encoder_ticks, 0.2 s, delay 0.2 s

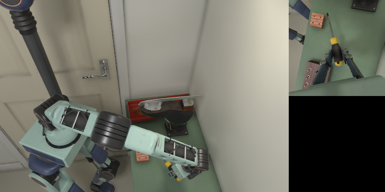R joints 20 56 33 88 -19 58 -129, 515 74 858, -26 18 -95, 57 82 0, 33. Torso joints 389. Base. Camera 539 -384 1891, -23 61 -76, 94 35 0
2273,2689,2429,3046,1835,2708,579,33,389,0,0,2048

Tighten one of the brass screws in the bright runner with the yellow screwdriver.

2321,2504,2370,3293,1822,2523,732,0,389,0,0,2048
